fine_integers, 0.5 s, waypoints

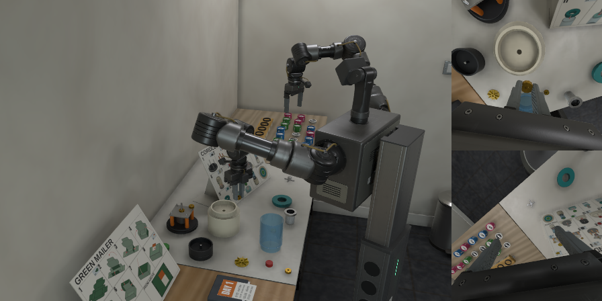R 517 -326 381, 0 0 -100, 0 100 0, 110. L 417 236 174, -1 0 -100, -22 -97 0, 20. Base. Camera -534 1479 1092, 58 -70 -42, -77 -63 0
51704,-32631,38129,-3,-31411,-15,11000,41664,23562,17393,31195,-3521,-164,2025,0,0,0

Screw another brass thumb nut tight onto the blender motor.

51741,-32618,38118,-9,-31407,-13,11000,50199,30521,16429,30121,9011,-70,43,-18,0,2
